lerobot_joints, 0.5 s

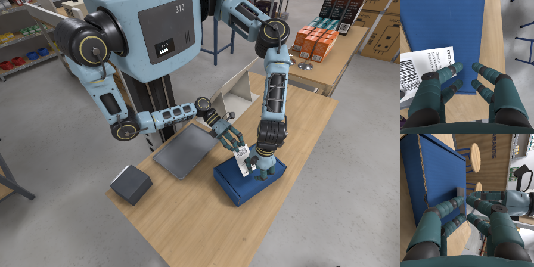R joints -3 6 -69 92 117 70 -89, 374 40 961, 89 -1 -46, 46 -13 88, 2, tips 19 -12 130, 19 6 129, -19 7 129, -19 -10 130. L joints 74 3 -114 61 88 -61 -134, 484 7 935, 0 0 -100, 96 -27 0, 15, tips 18 16 131, 19 -15 131, -19 -16 131, -19 16 131. Torso joints 902. Base. Camera 598 -384 1566, -48 47 -74, 74 67 -6
{"right_j1.pos": -2.6, "right_j2.pos": 5.6, "right_j3.pos": -68.6, "right_j4.pos": 91.8, "right_j5.pos": 117.4, "right_j6.pos": 69.8, "right_j7.pos": -88.6, "right_grip.pos": 2, "right_thumb_x.pos": 18.5, "right_thumb_y.pos": -12.3, "right_thumb_z.pos": 130.2, "right_index_x.pos": 18.6, "right_index_y.pos": 5.6, "right_index_z.pos": 129.2, "right_middle_x.pos": -18.6, "right_middle_y.pos": 6.7, "right_middle_z.pos": 129.1, "right_ring_x.pos": -18.6, "right_ring_y.pos": -10.1, "right_ring_z.pos": 129.7, "left_j1.pos": 74.3, "left_j2.pos": 3.3, "left_j3.pos": -114.1, "left_j4.pos": 60.7, "left_j5.pos": 87.8, "left_j6.pos": -60.7, "left_j7.pos": -134.4, "left_grip.pos": 13, "left_thumb_x.pos": 18.4, "left_thumb_y.pos": 15.7, "left_thumb_z.pos": 131.2, "left_index_x.pos": 18.6, "left_index_y.pos": -15.2, "left_index_z.pos": 131.2, "left_middle_x.pos": -18.6, "left_middle_y.pos": -15.6, "left_middle_z.pos": 130.8, "left_ring_x.pos": -18.6, "left_ring_y.pos": 15.6, "left_ring_z.pos": 131.0, "t1.pos": 902.2, "forward.pos": 0.0, "left.pos": 0.0, "turn_left.pos": 0.0}

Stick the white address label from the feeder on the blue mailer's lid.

{"right_j1.pos": -0.6, "right_j2.pos": 3.0, "right_j3.pos": -72.3, "right_j4.pos": 84.2, "right_j5.pos": 107.3, "right_j6.pos": 75.0, "right_j7.pos": -82.2, "right_grip.pos": 0, "right_thumb_x.pos": 18.5, "right_thumb_y.pos": -11.1, "right_thumb_z.pos": 130.1, "right_index_x.pos": 18.6, "right_index_y.pos": 3.9, "right_index_z.pos": 129.2, "right_middle_x.pos": -18.6, "right_middle_y.pos": 4.7, "right_middle_z.pos": 129.1, "right_ring_x.pos": -19.6, "right_ring_y.pos": -8.4, "right_ring_z.pos": 128.6, "left_j1.pos": 74.5, "left_j2.pos": 3.5, "left_j3.pos": -114.0, "left_j4.pos": 61.1, "left_j5.pos": 87.8, "left_j6.pos": -60.9, "left_j7.pos": -134.2, "left_grip.pos": 14, "left_thumb_x.pos": 18.4, "left_thumb_y.pos": 16.0, "left_thumb_z.pos": 131.2, "left_index_x.pos": 18.6, "left_index_y.pos": -15.9, "left_index_z.pos": 131.4, "left_middle_x.pos": -18.6, "left_middle_y.pos": -16.2, "left_middle_z.pos": 130.9, "left_ring_x.pos": -18.6, "left_ring_y.pos": 16.3, "left_ring_z.pos": 131.2, "t1.pos": 901.2, "forward.pos": 0.1, "left.pos": 0.0, "turn_left.pos": 0.0}
